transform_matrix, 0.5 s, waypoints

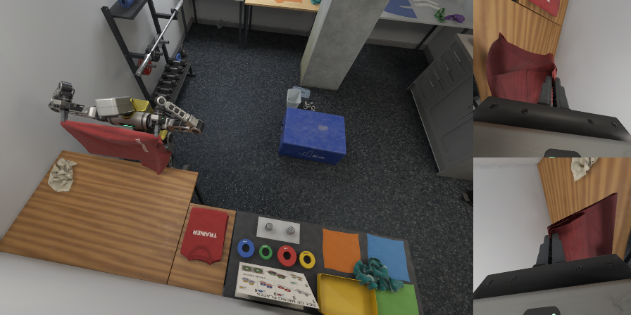R 239 -304 1305, 81 0 -58, -58 0 -81, 3. L 242 315 1304, 81 -1 -58, 58 0 81, 4. Base. Camera 893 904 2361, -48 -6 -87, -17 99 2
right matrix: -0.006 -0.582 0.813 0.239 -1.000 0.004 -0.004 -0.304 -0.001 -0.813 -0.582 1.305; gripper: 0.003
left matrix: 0.006 0.582 0.813 0.242 1.000 0.000 -0.008 0.315 -0.004 0.813 -0.582 1.304; gripper: 0.004
base: 0.000 0.000 0.000

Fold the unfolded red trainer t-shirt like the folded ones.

right matrix: -0.007 -0.580 0.815 0.239 -1.000 0.005 -0.005 -0.303 -0.001 -0.815 -0.580 1.351
left matrix: 0.006 0.581 0.814 0.241 1.000 0.000 -0.007 0.316 -0.004 0.814 -0.581 1.350; gripper: 0.006
